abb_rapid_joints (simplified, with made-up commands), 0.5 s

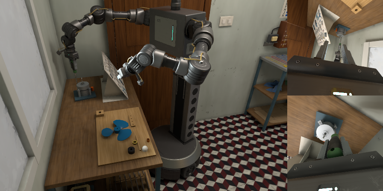R joints 100 28 -129 51 -67 28 -80, 652 -420 229, 0 0 -100, 28 -96 0, 33. L joints 71 42 -62 102 -63 17 60, 530 114 327, 0 -78 -62, 100 0 0, 40. Torso joints 849. Base. Camera 1038 1063 842, -48 -71 -52, -82 57 -2
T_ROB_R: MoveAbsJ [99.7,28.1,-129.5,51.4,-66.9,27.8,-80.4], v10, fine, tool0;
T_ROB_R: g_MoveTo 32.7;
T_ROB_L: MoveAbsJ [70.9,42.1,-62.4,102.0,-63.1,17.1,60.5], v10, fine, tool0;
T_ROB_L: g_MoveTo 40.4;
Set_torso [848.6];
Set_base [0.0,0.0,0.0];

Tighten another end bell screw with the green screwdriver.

T_ROB_R: MoveAbsJ [99.0,27.7,-130.1,49.8,-66.2,28.9,-144.8], v20, fine, tool0;
T_ROB_R: g_MoveTo 19.6;
T_ROB_L: MoveAbsJ [70.9,42.1,-62.4,102.0,-63.1,17.1,60.4], v10, fine, tool0;
Set_base [0.1,0.0,0.0];
